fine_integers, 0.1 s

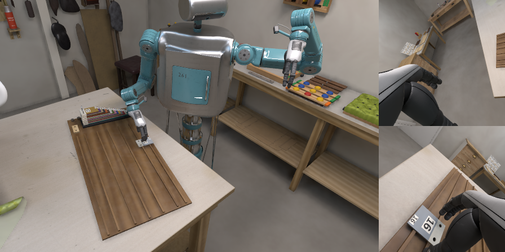R 287 -217 60, 0 0 -100, 74 67 -1, 69, tips 15 5 125, 21 89 125, 4 89 126. L 315 411 510, 0 0 -100, -100 0 0, 96, tips 15 12 123, 21 -106 124, 4 -106 125. Base. Camera 1312 241 937, -79 -15 -59, -23 97 5
28673,-21667,5955,-12659,-28726,78,6885,1508,493,12453,2122,8860,12533,440,8896,12563,31480,41101,51011,22193,-22191,16,9600,1513,1198,12310,2121,-10566,12424,411,-10620,12530,0,0,0

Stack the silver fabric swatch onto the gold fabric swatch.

29253,-19880,4455,-12652,-28747,-26,6924,1522,459,12452,2117,8843,12531,445,8916,12565,31446,41119,50993,22192,-22191,26,9600,1513,1198,12310,2121,-10566,12424,411,-10620,12530,2,2,0
